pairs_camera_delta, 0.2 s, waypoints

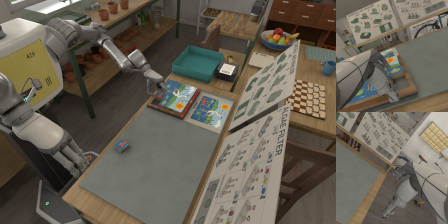R -275 121 574, -1 71 70, 89 33 -32, 104, tips 9 -10 133, 25 112 135, 7 113 135, -11 113 131. L -59 -90 1180, 9 91 41, -91 -9 40, 32, tips 14 -18 123, 16 -83 124, 7 -48 76, -11 -45 68. Base. Camera 835, 1 -71 -70

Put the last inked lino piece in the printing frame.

R: position x=+0 y=+0 z=+0 rotation rx=+0.0 ry=+0.1 rz=+0.0 | L: position x=-22 y=+32 z=-33 rotation rx=+0.7 ry=+1.2 rz=+3.4 grip=+1 thumb thumb_x=+0 thumb_y=+0 thumb_z=+0 index index_x=+0 index_y=+1 index_z=+0 middle middle_x=+0 middle_y=+0 middle_z=+2 ring ring_x=+0 ring_y=+2 ring_z=+3 | base forward=+0 left=+0 turn_left=+0.0
